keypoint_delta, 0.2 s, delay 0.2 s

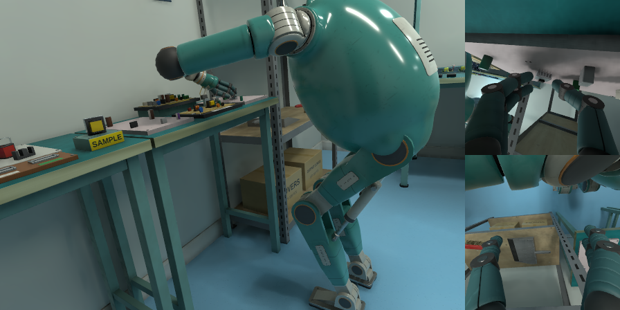R 369 -87 1343, 0 100 1, -62 1 -79, 126, tips 0 -75 146, 12 74 147, -12 74 147. L -25 115 1270, 70 58 41, -61 19 77, 30, tips 0 24 145, 12 -23 147, -12 -23 147. Base. Camera 949, -4 29 96, 99 12 0

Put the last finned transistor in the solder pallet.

R500500500 L500503501499498503505497496t500500501i500500500m500500500 B500500500
